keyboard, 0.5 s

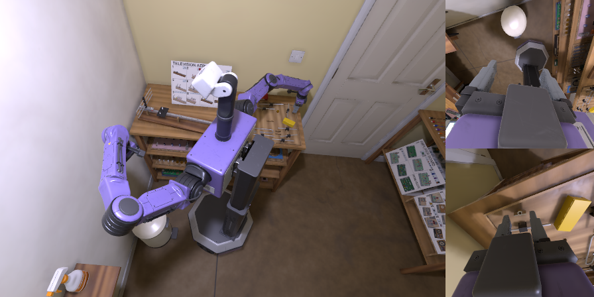R 601 1180 1158, -1 100 0, -26 0 -97, 41. L -364 911 510, 0 100 0, 48 0 88, 94. Base. Camera 1233, 5 83 55, 100 -6 0

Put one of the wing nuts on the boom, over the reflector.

R> f17 s1
